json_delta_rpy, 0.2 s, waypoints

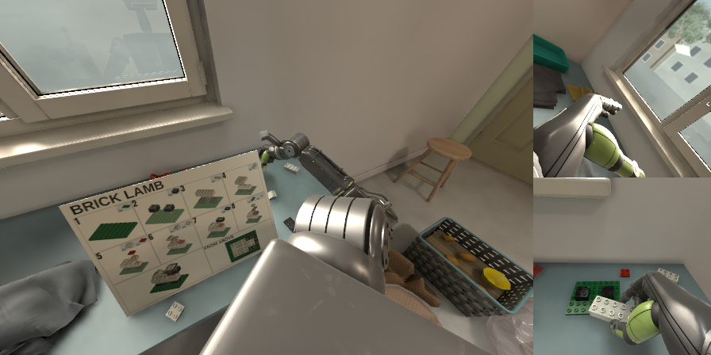R 383 -528 812, 42 35 -84, 62 -78 -1, 14, tips 15 27 124, 16 67 125, 6 44 63, -10 42 56, -22 42 51. L 510 203 1088, 62 -77 -12, -78 -63 -2, 96, tips 15 12 123, 21 -106 124, 4 -106 125, -13 -107 122, -28 -104 102. Head -59 44. Camera 62 -72 1284, 37 -62 -70, -86 -52 0

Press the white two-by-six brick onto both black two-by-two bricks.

{"right": {"position": {"x": 47.1, "y": 4.3, "z": -7.0}, "rotation": {"roll": -0.4, "pitch": -0.2, "yaw": 7.5}, "grip": 0.00, "thumb": {"thumb_x": 3.9, "thumb_y": 33.4, "thumb_z": -13.9}, "index": {"index_x": 5.2, "index_y": -33.3, "index_z": -15.0}, "middle": {"middle_x": 0.0, "middle_y": 0.0, "middle_z": -0.1}, "ring": {"ring_x": 0.2, "ring_y": -0.1, "ring_z": 0.1}, "little": {"little_x": 0.4, "little_y": -0.2, "little_z": 0.0}}, "left": {"position": {"x": 0.0, "y": 0.0, "z": -0.1}, "rotation": {"roll": 0.0, "pitch": 0.0, "yaw": 0.1}}}
